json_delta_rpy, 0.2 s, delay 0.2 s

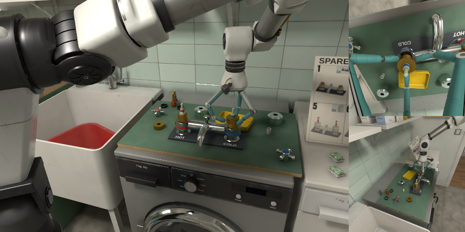R 209 -619 924, 0 0 -100, 97 25 0, 45, tips 0 -29 168, 25 14 168, -25 15 168. Base. Camera -461 -253 1383, 85 -21 -48, -27 -96 -6

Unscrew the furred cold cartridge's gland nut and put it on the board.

{"arm": {"position": {"x": -0.4, "y": -0.2, "z": -0.2}, "rotation": {"roll": 0.1, "pitch": 0.4, "yaw": 7.9}, "grip": 0.14, "index": {"index_x": 1.0, "index_y": 0.9, "index_z": 0.6}, "middle": {"middle_x": -1.2, "middle_y": 0.1, "middle_z": 0.5}}}
